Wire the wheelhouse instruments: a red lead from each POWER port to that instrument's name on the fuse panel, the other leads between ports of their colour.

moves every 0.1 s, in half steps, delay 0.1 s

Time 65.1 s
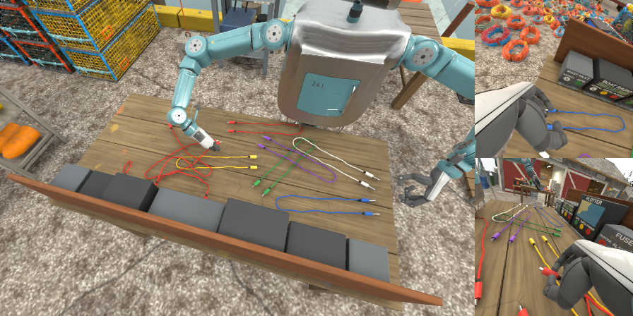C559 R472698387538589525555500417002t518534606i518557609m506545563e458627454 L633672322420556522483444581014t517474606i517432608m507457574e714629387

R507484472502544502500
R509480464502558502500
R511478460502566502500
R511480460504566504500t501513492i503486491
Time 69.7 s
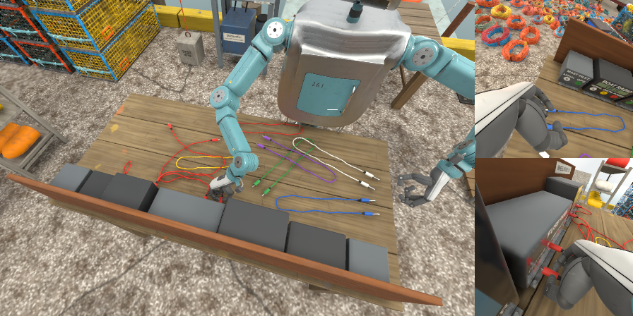C559 R479703323504590457404516524002t518534606i518557608m506546562e484651408 L633672322420556522483444581014t517474606i517432608m507457574e714629387

R496500488
R496500490
Rt501513493i503486491
Rt502516491i503484488
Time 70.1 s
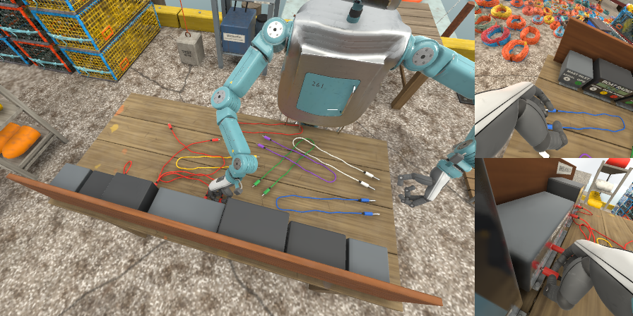C559 R479703321504590457404516524002t517534606i518557608m506546562e485650407 L633672322420556522483444581014t517474606i517432608m507457574e714629387

Rt503518490i504482487
Rt503520488i504480485
Rt504522486i505478483
Rt504523485i505478482
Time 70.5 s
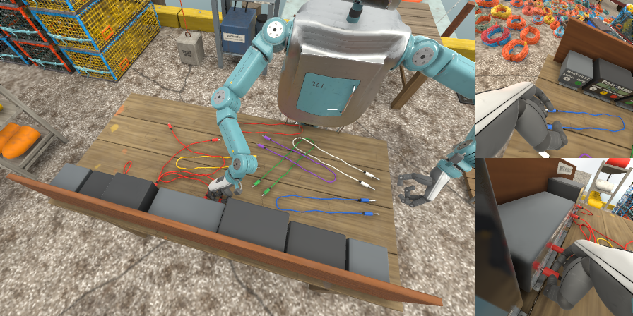C559 R479703321504590457404516524002t517535606i519557608m506546562e485650407 L633672322420556522483444581014t517474606i517432608m507457574e714629387

R498498494
R498498492498500500500
R498496486494502502500
R499494480490502502500
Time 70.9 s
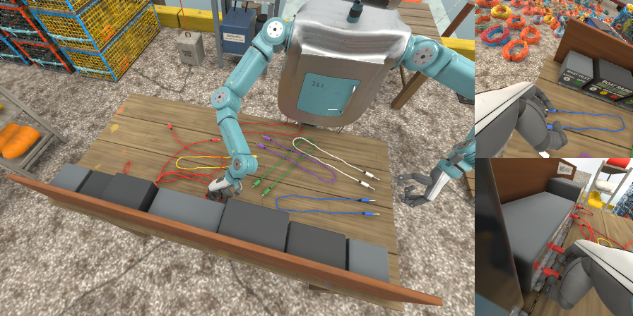C559 R479703321503589455404516525001t517535606i518557608m506546562e486650406 L633672322420556522483444581014t517474606i517432608m507457574e714629387

R499492476490502502500
R499492476490500502500
R499492480
R499492482
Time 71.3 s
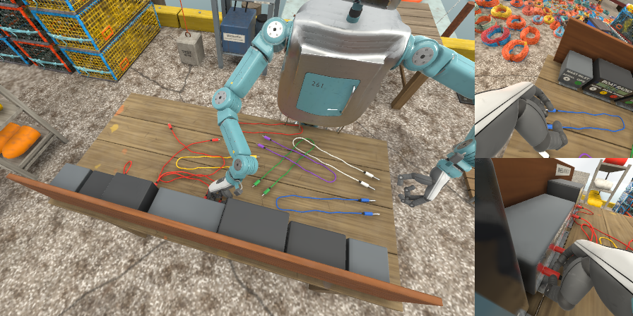C559 R479703319502587451404516525001t516535606i518557609m506546562e486651406 L633672322420556522483444581014t517474606i517432608m507457574e714629387

R499492482496500500500
hold
hold
R500496494t503513493i503486492
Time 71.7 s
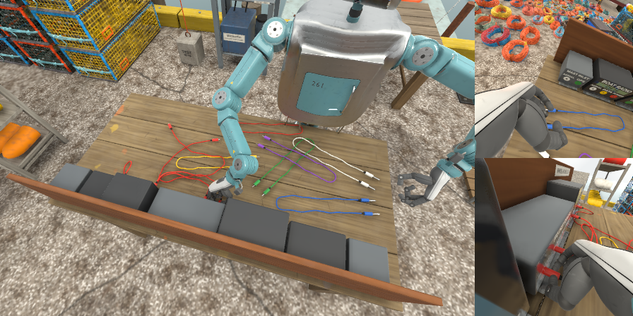C559 R479703319502587451405516525001t515535606i518557609m506546562e486651406 L633672322420556522483444581014t517474606i517432608m507457574e714629387

R502498502t500501499i500498499e490496508
R502500504t500499500i500501500
Rt500498500i500501500
Rt500497500i500502499
